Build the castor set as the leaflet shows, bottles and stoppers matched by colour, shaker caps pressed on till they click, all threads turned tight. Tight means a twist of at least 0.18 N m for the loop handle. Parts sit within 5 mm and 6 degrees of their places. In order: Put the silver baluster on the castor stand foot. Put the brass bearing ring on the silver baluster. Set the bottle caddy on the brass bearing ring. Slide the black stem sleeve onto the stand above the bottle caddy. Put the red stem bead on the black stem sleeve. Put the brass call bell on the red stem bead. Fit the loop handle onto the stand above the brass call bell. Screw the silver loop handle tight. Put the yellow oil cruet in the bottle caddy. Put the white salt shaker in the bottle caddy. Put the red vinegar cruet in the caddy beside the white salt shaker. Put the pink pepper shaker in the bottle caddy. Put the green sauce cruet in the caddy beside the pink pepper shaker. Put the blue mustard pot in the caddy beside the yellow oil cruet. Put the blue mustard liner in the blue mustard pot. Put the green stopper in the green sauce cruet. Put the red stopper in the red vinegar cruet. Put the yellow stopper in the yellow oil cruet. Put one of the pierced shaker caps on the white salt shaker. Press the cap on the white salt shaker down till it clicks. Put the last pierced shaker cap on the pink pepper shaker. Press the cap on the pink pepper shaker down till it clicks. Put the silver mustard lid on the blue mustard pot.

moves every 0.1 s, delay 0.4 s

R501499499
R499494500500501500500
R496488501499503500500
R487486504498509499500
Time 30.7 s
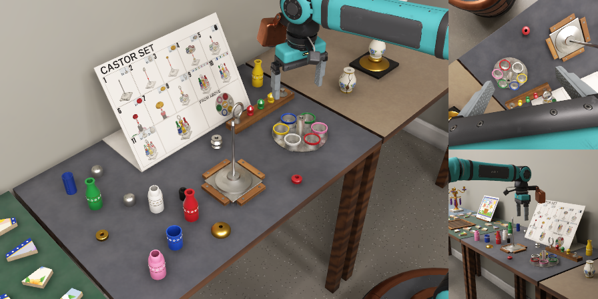C541 R543691521500600500410500457110

R476492508496517499500
R463502512494528498500
R455513515491538499500
R452519516489546499500
R454522516487550501500
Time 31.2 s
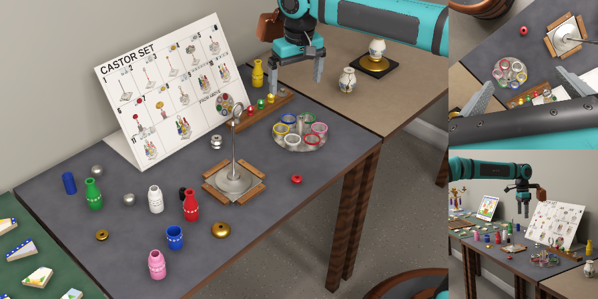C541 R537688523501600497405500469110

R455523515487551503500
R456523515488552505500
R455523515489551507500
R454523516491550508500
R455521516493543508500
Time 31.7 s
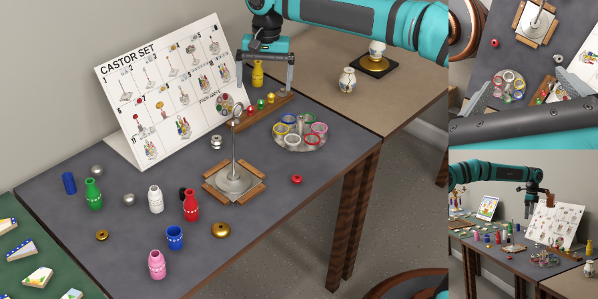C541 R517697530492598481407500538110

R459517514495535507500
R466512512497524506500
R475506509498514504500
R485502505
R493500502500502501500
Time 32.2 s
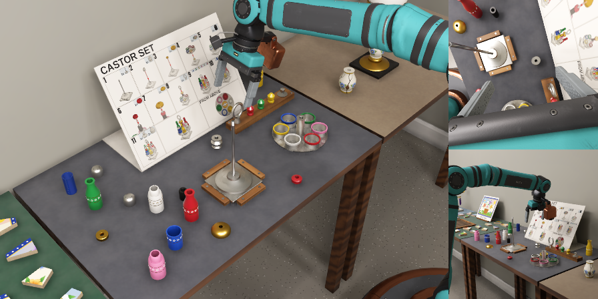C541 R499706536472594482446500584110

R498499500
hold
hold
hold
hold
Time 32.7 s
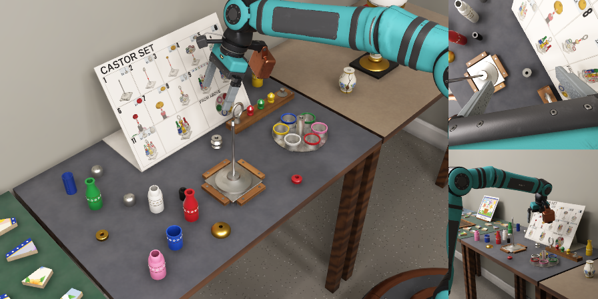C541 R492708539466593484458500591110

hold
R503497499
hold
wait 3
R500498500
R500500500500502500500
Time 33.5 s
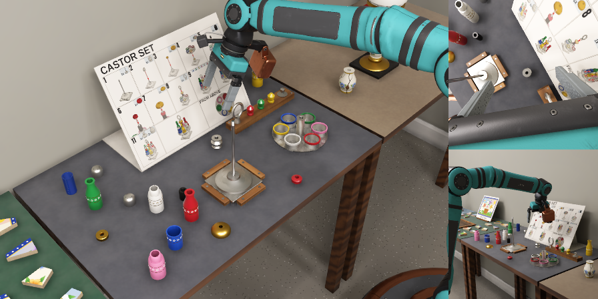C541 R492708539466593484457500590110

R500512500500507500500
R501527499500514500500
R501544499500524500500
R501553500500531500500
R501555500500532500500
R501549500500527500460
R501537500501519500460
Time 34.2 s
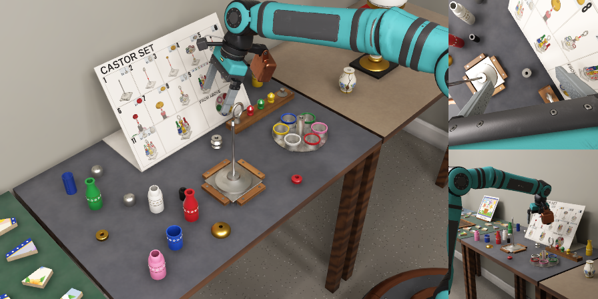C541 R492713539465593487467500594110

R501525499501511500460
R501513499500505500471
R501505499500501500500
R501500500
hold
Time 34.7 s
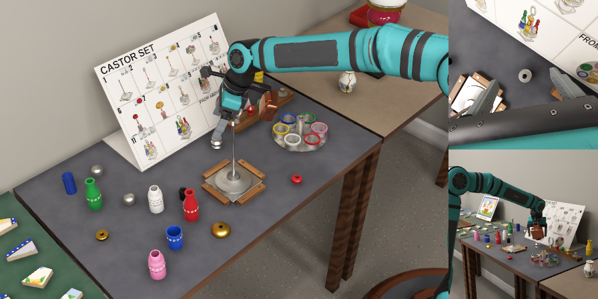C541 R491735539463593503507500600062

hold
hold
hold
R501506500
R501514500
R501521500
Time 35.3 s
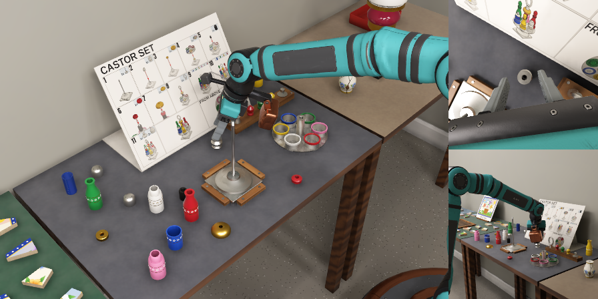C541 R491737539463593503508500600052

R501522499
R501517499
R501512499
R501506500
R501502500500500500460
R501499500500500500460
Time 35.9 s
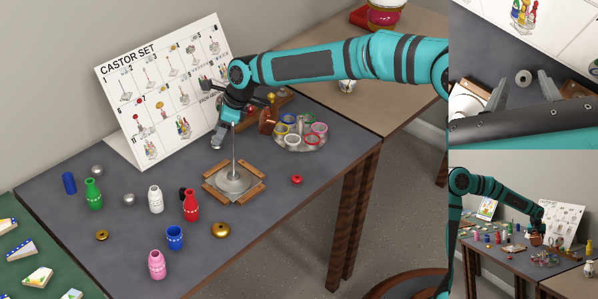C541 R491744539463593503508500600052

R501498500500500500460
R501498499500500500490
R501497499500500500490
R501489499500500500490
R501477500
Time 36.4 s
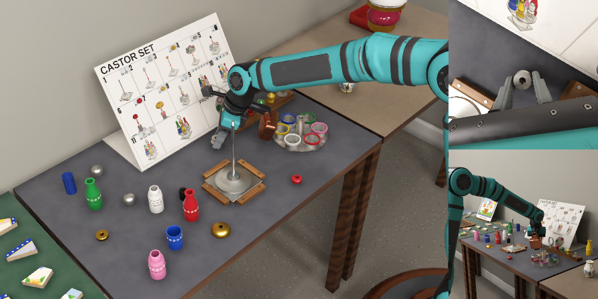C541 R491747539463593503508500600031

R502460497
R504447493
R506437483
R509433475
R511433466500500501500
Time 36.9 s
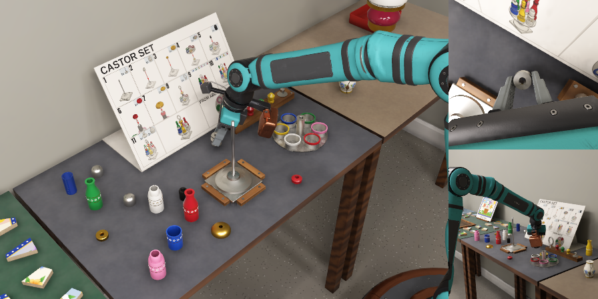C541 R491741539463593503508500600031

R513434461
R514436457
R514439455
R514444454
R514452455
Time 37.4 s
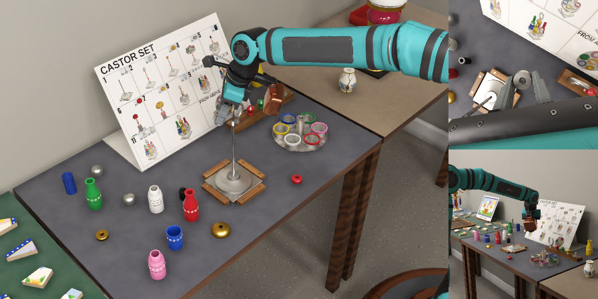C541 R495714528463593503508500600031

R514464459
R512478466
R508494476
R505505486
R503507493
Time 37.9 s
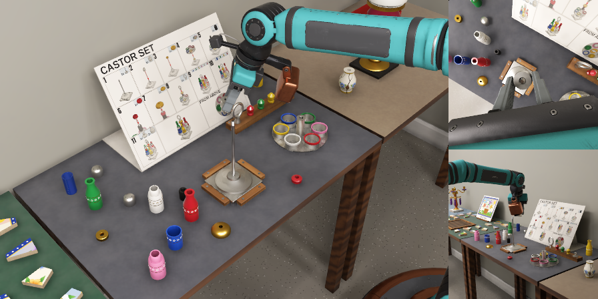C541 R500692509463593503508500600031

hold
hold
hold
R502503499
R502507498
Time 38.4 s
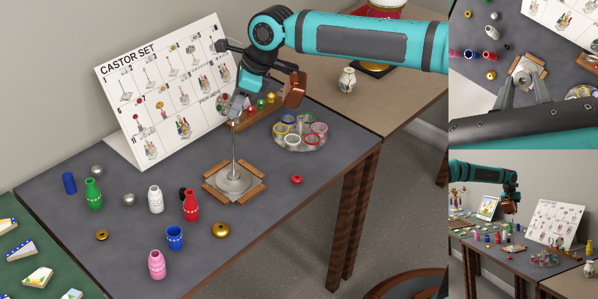C541 R502692502463593503508500600031

R502509498
R502507498
R501506499
R501507499
R501515500
R502523500
